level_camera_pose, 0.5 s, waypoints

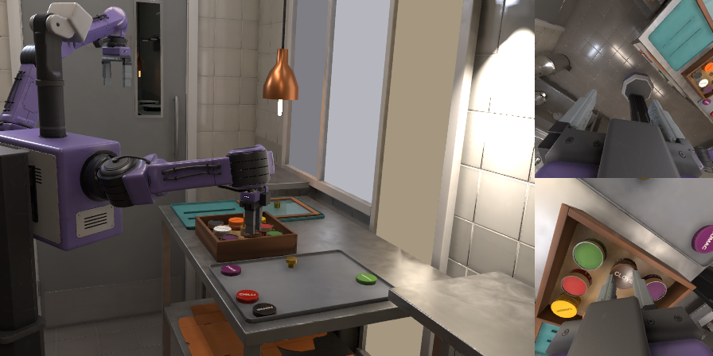R -23 486 1438, 0 100 0, -43 0 -90, 32. L -528 89 1800, 0 100 0, 82 0 -57, 94. Base. Camera 561, 1 22 97, 100 -4 0
R494622610500600500457500410032 L368522700500600500582500443094 B500500500

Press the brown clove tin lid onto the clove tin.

R494625610500600500457500410032
